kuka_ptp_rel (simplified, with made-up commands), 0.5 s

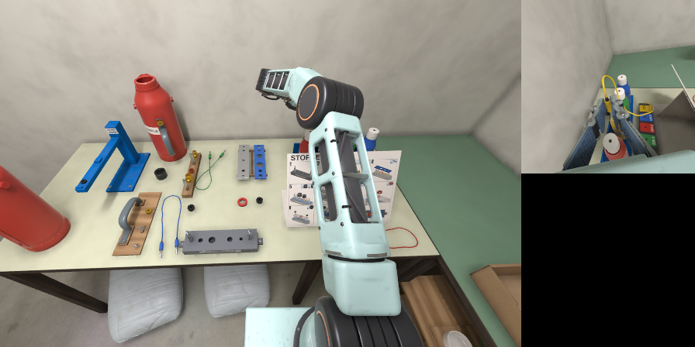R joints 0 59 22 55 96 -77 -73, 771 -115 345, 33 -81 -49, -92 -38 1, 13. Torso joints 426. Base. Head 0 47. Camera 0 135 782, 68 0 -73, 0 -100 0

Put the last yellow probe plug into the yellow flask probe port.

PTP_REL {A1 0.34, A2 5.04, A3 -7.68, A4 6.43, A5 -13.16, A6 6.61, A7 13.95}
GRIP(0.1)
